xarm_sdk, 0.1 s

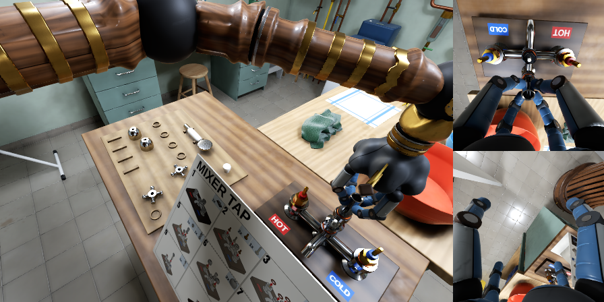R 557 -416 323, 0 0 -100, 0 100 0, 195, tips 0 -110 179, 109 0 179, 0 109 179, -109 0 179. L 836 152 147, 0 0 -100, -88 48 0, 22, tips 0 20 178, 21 0 178, 0 -22 178, -21 0 179. Base. Camera 439 43 569, 32 62 -71, 91 -41 4
right.set_servo_cartesian([557.5, -415.7, 322.7, -179.9, -0.1, -180.0])
right.set_gripper_position(850)
right.move_thumb(0.0, -109.6, 178.9)
right.move_index(109.4, 0.0, 179.0)
right.move_middle(0.0, 109.4, 179.0)
right.move_ring(-109.4, 0.0, 179.0)
left.set_servo_cartesian([836.2, 152.2, 147.3, 179.9, 0.1, -118.7])
left.set_gripper_position(95)
left.move_thumb(0.0, 19.9, 178.3)
left.move_index(20.7, -0.3, 177.7)
left.move_middle(-0.5, -21.6, 178.4)
left.move_ring(-20.9, 0.4, 178.7)
base.move(0.0, 0.0, 0.0)

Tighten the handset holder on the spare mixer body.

left.set_servo_cartesian([836.1, 152.6, 147.7, 179.9, 0.1, -118.1])
left.set_gripper_position(30)
left.move_thumb(0.0, 13.0, 175.0)
left.move_index(12.5, 0.3, 173.6)
left.move_middle(-0.7, -11.8, 173.8)
left.move_ring(-10.1, 0.0, 173.2)
base.move(0.0, 0.1, 0.0)
